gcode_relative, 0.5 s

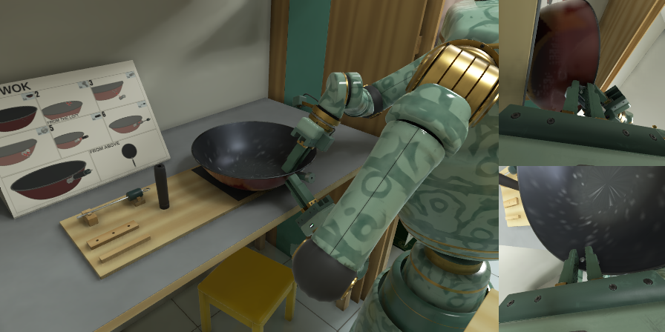R 372 156 100, 36 39 -85, 0 -91 -42, 14. L 353 175 76, 80 -21 56, -49 29 82, 12. Base. Camera 24 830 537, 49 -71 -50, -82 -57 1

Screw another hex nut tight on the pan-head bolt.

T2 G91 G1 X1.2 Y-0.6 Z-1.4 A-12.0 B2.1 C-8.6 S0.2
